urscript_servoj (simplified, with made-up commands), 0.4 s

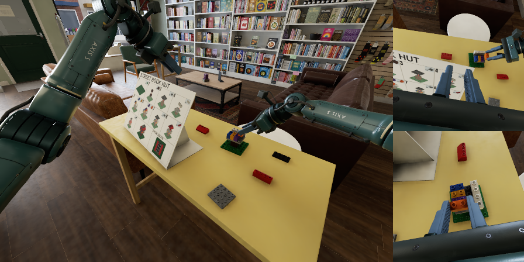R joints 91 40 -97 68 -60 46 -40, 657 -173 106, 40 58 -71, 82 -57 0, 30. L joints 87 16 -36 67 -114 91 -7, 640 85 341, 50 -50 -71, -72 -70 -1, 22. Torso joints 264. Base. Camera 118 2 452, 84 2 -55, 3 -100 0
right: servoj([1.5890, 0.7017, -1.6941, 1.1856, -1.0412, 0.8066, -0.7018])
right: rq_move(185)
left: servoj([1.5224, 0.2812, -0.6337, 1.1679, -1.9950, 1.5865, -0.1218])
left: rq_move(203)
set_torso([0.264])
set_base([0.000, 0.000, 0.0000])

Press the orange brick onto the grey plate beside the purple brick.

right: servoj([1.5612, 0.7021, -1.6891, 1.1834, -1.0393, 0.7937, -0.7270])
right: rq_move(255)
